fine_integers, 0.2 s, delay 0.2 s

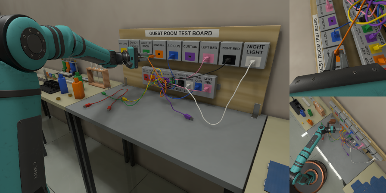R 752 438 261, 96 -29 -3, -2 2 -100, 14. Camera 208 -393 446, 47 79 -39, 85 -53 -5
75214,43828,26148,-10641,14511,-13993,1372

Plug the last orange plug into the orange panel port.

78026,45083,26209,-10890,14082,-13985,0
